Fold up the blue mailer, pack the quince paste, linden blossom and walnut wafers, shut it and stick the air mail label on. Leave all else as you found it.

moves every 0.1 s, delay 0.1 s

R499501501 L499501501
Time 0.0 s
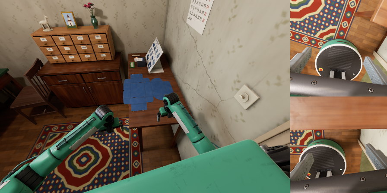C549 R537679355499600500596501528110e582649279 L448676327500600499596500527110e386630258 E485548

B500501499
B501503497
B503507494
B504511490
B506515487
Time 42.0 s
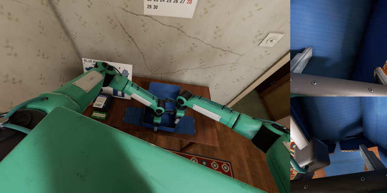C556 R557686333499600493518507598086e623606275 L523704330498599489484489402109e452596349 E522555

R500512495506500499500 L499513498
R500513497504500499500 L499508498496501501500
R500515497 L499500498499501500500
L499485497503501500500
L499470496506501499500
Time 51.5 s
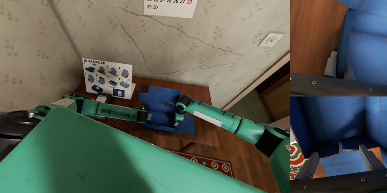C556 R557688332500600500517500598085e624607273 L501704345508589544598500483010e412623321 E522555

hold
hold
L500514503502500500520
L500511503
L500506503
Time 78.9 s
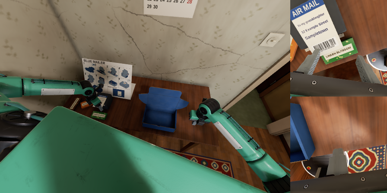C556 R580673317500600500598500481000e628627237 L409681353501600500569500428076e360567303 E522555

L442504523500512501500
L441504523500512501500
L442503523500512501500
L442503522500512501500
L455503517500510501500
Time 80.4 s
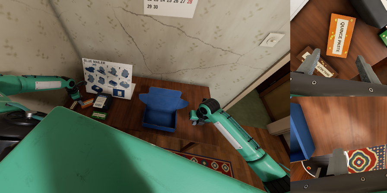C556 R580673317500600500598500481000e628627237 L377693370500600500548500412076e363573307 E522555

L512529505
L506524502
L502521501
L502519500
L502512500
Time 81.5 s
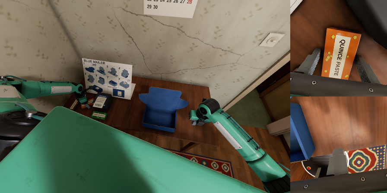C556 R580673317500600500598500481000e628627238 L379706372501600500548499412072e368583311 E522555

L501504501501500501496
hold
L501504502501500500496
hold
L501504501501500500496
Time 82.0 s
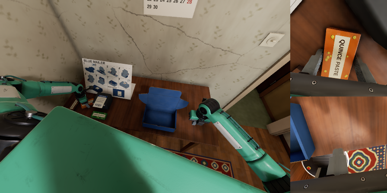C556 R580673317500600500598500481000e628627238 L379706372500600499548499412065e369583311 E522555

hold
L501504501501500501496
hold
L501504501501500500496
hold
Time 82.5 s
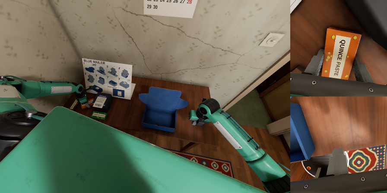C556 R580673317500600500598500481000e628627238 L379706371500600499548499412057e368583311 E522555

L501504502501500500496
L501504502501500501505
hold
L501493502
L501473502
L501454501500500500500
L502446499
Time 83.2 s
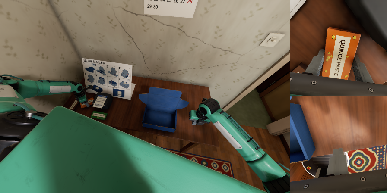C556 R580673317500600500598500481000e629627237 L380699371499600500548501412056e365575308 E522555

L512451495499498500500
L527460492500496500500
L543473487500494499500
L555488483500492499500
L562498480499490500500
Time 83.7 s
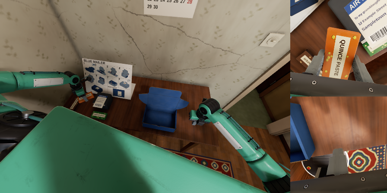C556 R580673317500600500598500481000e628627237 L393677367500600501554501416056e360565303 E522555

L563501480499490500500
L563501480500490500500
L563501479500490499500e511513514
L562501479500490499500
L563501480500490500500
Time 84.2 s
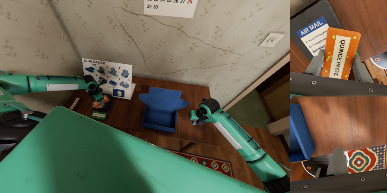C556 R580673317500600500598500481000e628627237 L426677356500600500569500427056e366574311 E522555

L563502479499490500500
L562501480499490499500
L562501480500490499500
L562501480500490500500
L563501480500490500500e535528520
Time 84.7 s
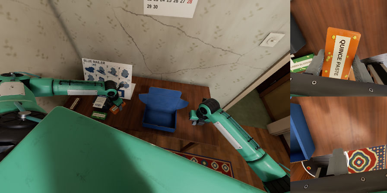C556 R580673317500600500598500481000e628627237 L459677345500600500581500441056e380590321 E522555

L563501481500490500500
L563501483500490499500
L564501486500490499500
L564501491500490500500e551527515
L565501494500490500500e555523514
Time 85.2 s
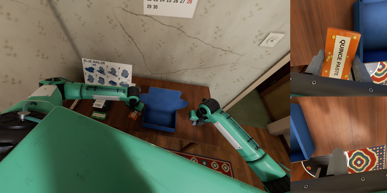C556 R580673317500600500598500481000e628627237 L492677336500600500591500458056e406607331 E522555

L565502497500490500500e556520510
L566502497500490499500e557518506
L565503497500491499500
L564504498500491499500
L552515499500492500500
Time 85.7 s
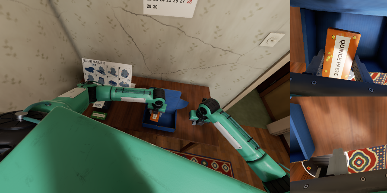C556 R580673317500600500598500481000e628627237 L526678335500600500597500475056e439617334 E522555

L533532500500495500500
L515546500
L504551501e505513488
L500546500e502510490
L499535501e500508492
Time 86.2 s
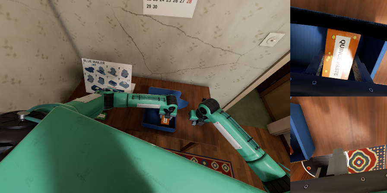C556 R579673317500600500598500481000e627627237 L539698334500600500598500481056e450624328 E522555

L500522501e499505495
L500510501
hold
hold
hold
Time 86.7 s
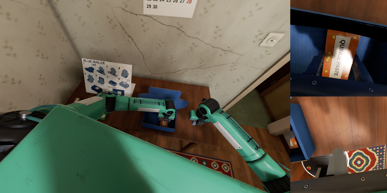C556 R580673317500600500598500481000e627627237 L538705334500600500598500481056e451626327 E522555

hold
L501502500500500500521
hold
hold
hold
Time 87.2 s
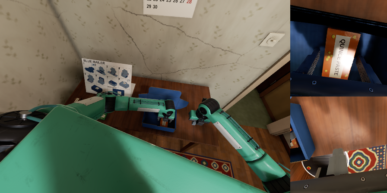C556 R580673317500600500598500481000e627627237 L538705334501600500598499481077e451626327 E522555

L501498501
L501481501
L501461501
L501451500
L498452500500499501500e490484515
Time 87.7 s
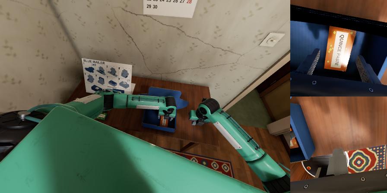C556 R580673317500600500598500481000e627627237 L538691334501600500598499481077e448622330 E522555

L486460501500496501500e480485513
L471469503501493501500e466488509
L455484504502490501500
L445496504502488500500
L441503504502487500500
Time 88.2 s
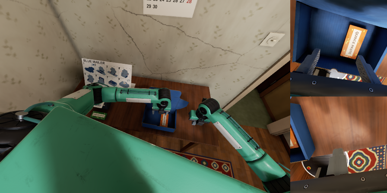C556 R579673317500600500598500481000e627627237 L520676335500600503600500495077e429617333 E522555

L442504504502487501500
L443504504502487501500e443485488
L443503505502488501500
L442503505502488501500
L442503504502487501500
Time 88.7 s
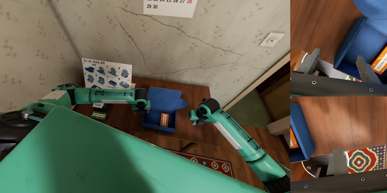C556 R580673317500600500598500481000e628627237 L488677337498600507598501519077e400610325 E522555

L441503504502487501500
L442503504502487501500e450468479
L443503504502487501500e453464479
L443502504502488501500e457462478
L442502504503488501500
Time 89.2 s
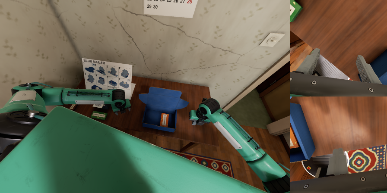C556 R580673317500600500598500481000e628627237 L456678339495599510591501542077e376594314 E522555

L446502504503488500500
L467502503501493500500
hold
hold
hold
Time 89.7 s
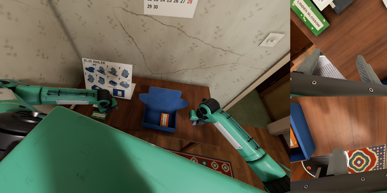C556 R580673317500600500598500481000e628627237 L441678340493599512586500551077e367585308 E522555

hold
hold
L500501499
hold
hold
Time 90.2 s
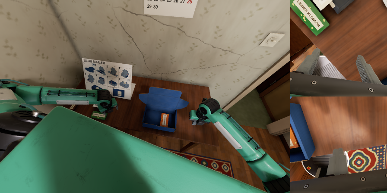C556 R580673317500600500598500481000e628627237 L441678339493599512586500551077e367584308 E522555

hold
L497505501501488501500
L491508502502476502500
L489510502502472503500
L489510502502471503500
L489510502502471503500
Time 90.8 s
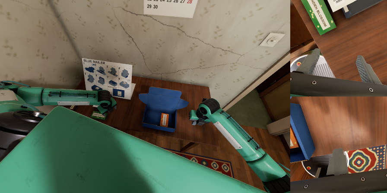C556 R580673317500600500598500481000e628627237 L437681340486598511564501577077e368588307 E522555

L489510502502472503500
L489510502502472503500e501502500
L490510502502474503500
L494506502501484502500
L499503501
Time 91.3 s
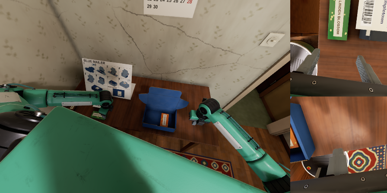C556 R580673317500600500598500481000e628627237 L431686340477597505519500598077e369591307 E522555

L501501501500499500500
L502501500
hold
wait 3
L502500501
hold
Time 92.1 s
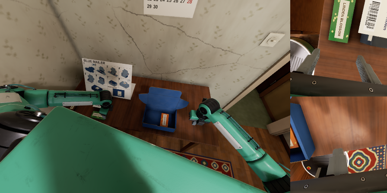C556 R580673317500600500598500481000e628627237 L431686341476597504517500598077e369591307 E522555

hold
hold
hold
Le499491505
Le500487508
L501501501e500487508
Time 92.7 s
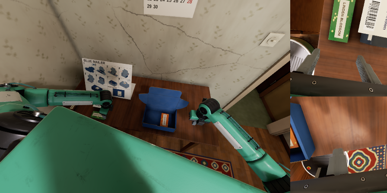C556 R580673317500600500598500481000e628627237 L431686341476597504517500598077e370589309 E522555

Le499488506
hold
hold
hold
L488519502500500500490
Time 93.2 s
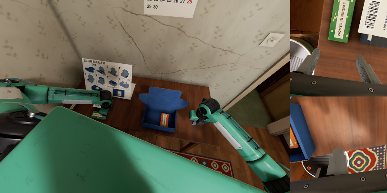C556 R580673317500600500598500481000e628627237 L431686341476597504517500598077e370587311 E522555

L476536503
L475538502
L482531502
L488527502
L492522502
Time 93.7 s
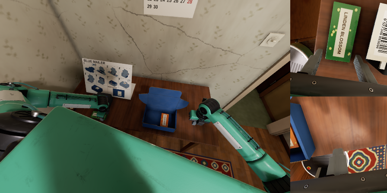C556 R580673317500600500598500481000e628627237 L420703342477597504517500599067e371590309 E522555

L497513501
hold
L500504501
hold
L500504501501500501496
hold
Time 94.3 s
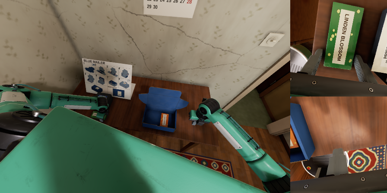C556 R580673317500600500598500481000e628627238 L419705342477597503517501599067e371592309 E522555

L500504502501500500496
hold
L500504503501500500496
hold
L500504503501500500496
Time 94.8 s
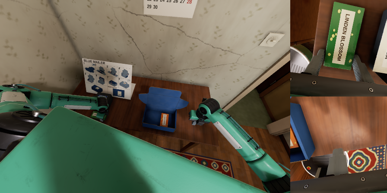C556 R580673317500600500598500481000e628627238 L419705342476597503517501599058e371592309 E522555

hold
L500504502501500501496
hold
L501504502501500500496
L501504502501500500505
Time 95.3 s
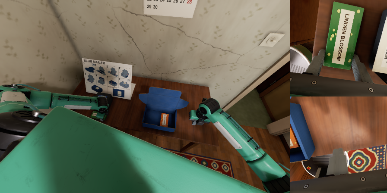C556 R580673317500600500598500481000e628627238 L419705342476597503517501598055e371592309 E522555

L502500501
L509484498
L517466494
L521455491e491478501
L523455490500501500500
L529458490500504500500
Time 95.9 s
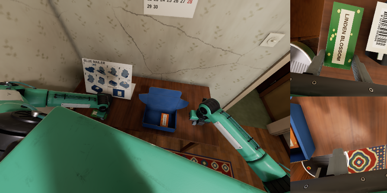C556 R580673317500600500598500481000e628627237 L426690339476597505518499598054e368585309 E522555

L536463489499510501500
L548476489499519501500
L558489489500527500500
L562497489500531500500e530527520
L562500490500532500500e534526521
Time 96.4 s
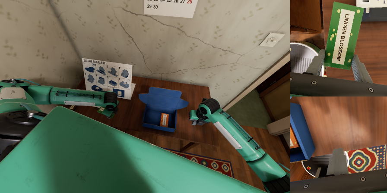C556 R580673317500600500598500481000e628627237 L449676333479597512548500588054e378594317 E522555

L562501491500532500500e537526520
L562502492500532500500e539524519
L562502495500533500500e542520519
L562502498500533500500e543514520
L562502500500532500500e544511519
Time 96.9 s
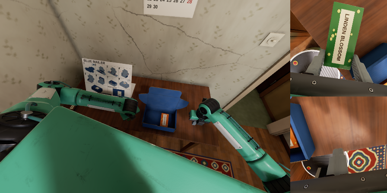C556 R580673317500600500598500481000e628627237 L482677329489597522590500544054e402607329 E522555

L562502501500532500500e544508518
L562504502500532500500e545504517
L558508502500530500500e542502514
L542524501500522500500e530506505
L523541501500512500500e517513496
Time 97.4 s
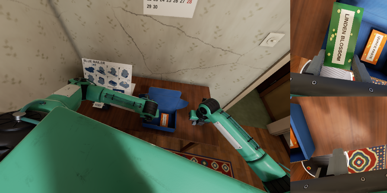C556 R580673317500600500598500481000e628627237 L513679330503597524599500488054e425611337 E522555

L509549501e507516490
L502549501500501499500e503516488
L500540500e501513490
L500529500e500509493
L501516500
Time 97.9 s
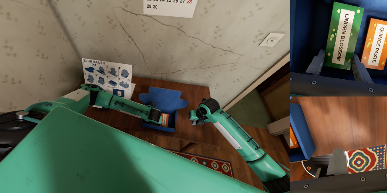C556 R580673317500600500598500481000e628627237 L517702330505597524598500481054e430618332 E522555

hold
hold
hold
L501501501500500501521
hold
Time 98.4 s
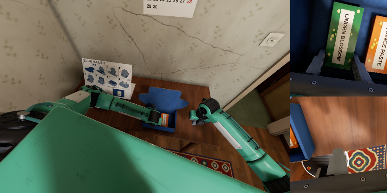C556 R580673317500600500598500481000e628627237 L517704330505597524598500481067e430619331 E522555

L501502500500500500500
hold
L500489500
L501467501
L501452501e490481513
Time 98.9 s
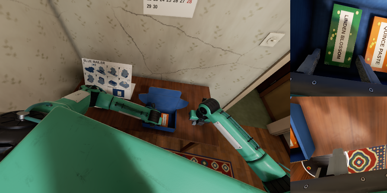C556 R580673317500600500598500481000e628627237 L516698330505597524598500481075e428617333 E522555

L500448501e490478514
L489454503e481477511
L470467507499500501500e463476506
L453482511498500501500e448474499
L444493515497500501500e440472492
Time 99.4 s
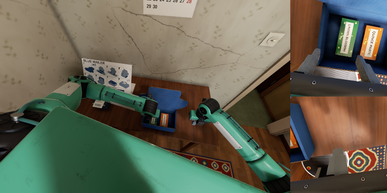C556 R579673317500600500598500481000e627627237 L504676332504597523598500481075e414604337 E522555

L442500519497500501500e440471487
L444502525497500501500e444470484
L448502532497500501500e451468484
L452501538498500501500e459469485
L452502540498500501500e464471485
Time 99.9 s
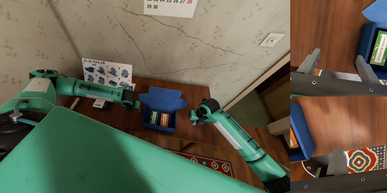C556 R580673317500600500598500481000e628627237 L475676347504598518598500481075e389589330 E522555

L450502538497500501500
L447502532497500501500
L444503523497500501500
L441504515498500501500
L439505508498500501500
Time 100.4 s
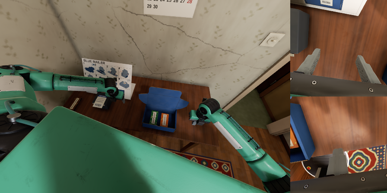C556 R580673317500600500598500481000e628627237 L445677361503599513598500481075e373577319 E522555

L438505505498500501500
L438505504497500501500
L439505504497500501500
L439505503497500501500
L438505503498500501500
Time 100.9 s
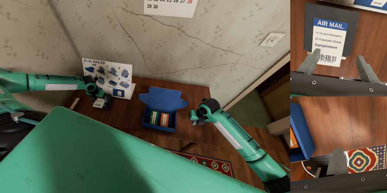C556 R580673317500600500598500481000e628627237 L412679363502600508598500481075e362567307 E522555

L438505504498500501500
L438505503497500501500
L439504504497500501500
L439504504498500501500
L439505504498500501500
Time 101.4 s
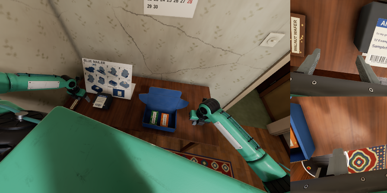C556 R580673317500600500598500481000e628627237 L378681364501600504598499481075e358561300 E522555

L438505503497501501500
L439504503497501501500
L453503503
L478502502
L497501501500500501500
